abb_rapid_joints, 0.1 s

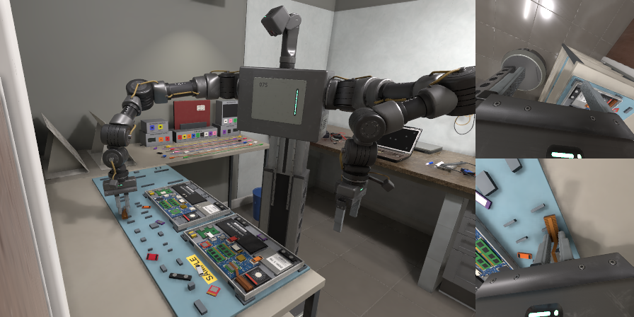R joints 84 45 -118 74 -54 8 -110, 553 -422 37, 2 10 -99, 79 -61 -4, 16. L joints 106 51 -125 129 -66 -6 -122, 397 338 159, 0 0 -100, 97 -26 0, 110. Torso joints 823. Base. Camera 1182 363 570, -85 -42 -32, -46 89 5
T_ROB_R: MoveAbsJ [83.9,45.1,-118.1,74.3,-53.5,8.3,-110.3], vmax, fine, tool0;
T_ROB_R: g_MoveTo 15.9;
T_ROB_L: MoveAbsJ [105.6,51.0,-124.9,128.6,-66.0,-6.1,-121.7], vmax, fine, tool0;
T_ROB_L: g_MoveTo 110.0;
Set_torso [823.0];
Set_base [0.0,0.0,0.0];

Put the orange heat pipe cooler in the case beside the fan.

T_ROB_R: g_MoveTo 0.4;
